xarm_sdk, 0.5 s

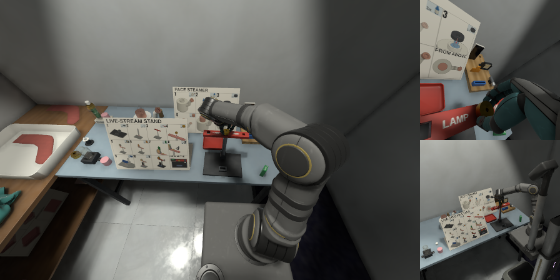R 465 102 1049, 0 2 -100, 60 -80 -2, 24, tips 12 21 104, 21 56 105, 6 58 105. Base. Head 2 52. Camera 15 162 1543, 62 2 -78, 4 -100 0
arm.set_servo_cartesian([465.0, 102.5, 1049.0, -179.0, -1.0, 36.6])
arm.set_gripper_position(251)
arm.move_thumb(11.9, 20.6, 104.3)
arm.move_index(20.5, 56.4, 104.8)
arm.move_middle(5.5, 57.5, 105.1)
base.move(0.0, 0.0, 0.0)
head.move(2.3, 51.6)

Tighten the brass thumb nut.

arm.set_servo_cartesian([464.4, 102.1, 1052.6, -179.4, -0.9, 53.1])
arm.set_gripper_position(303)
arm.move_thumb(12.0, 18.0, 104.6)
arm.move_index(20.7, 60.1, 105.0)
arm.move_middle(5.6, 59.7, 105.0)
base.move(0.0, -0.2, 0.0)
head.move(2.1, 51.4)
